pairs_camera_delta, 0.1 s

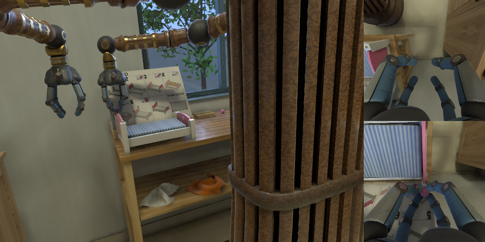R -310 -65 1166, 8 96 26, -90 -4 42, 19, tips 0 -18 179, 20 0 179, 0 20 179, -18 0 178. L -442 -38 972, 8 96 26, -41 27 -87, 61, tips 0 40 178, 40 0 179, 0 -41 179, -40 0 178. Base. Camera 1144, -8 -96 -26

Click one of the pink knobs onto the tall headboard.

R: position x=+0 y=+2 z=+1 grip=-15 thumb thumb_x=+1 thumb_y=+12 thumb_z=-7 index index_x=-22 index_y=+2 index_z=-13 middle middle_x=+2 middle_y=-20 middle_z=-12 ring ring_x=+15 ring_y=+0 ring_z=-8 | L: position x=+0 y=+0 z=+0 rotation rx=+0.0 ry=+0.0 rz=+0.1 grip=-1 index index_x=+1 index_y=+1 index_z=+1 middle middle_x=+1 middle_y=+0 middle_z=-1 ring ring_x=+0 ring_y=+0 ring_z=+0 | base forward=+0 left=+0 turn_left=+0.0
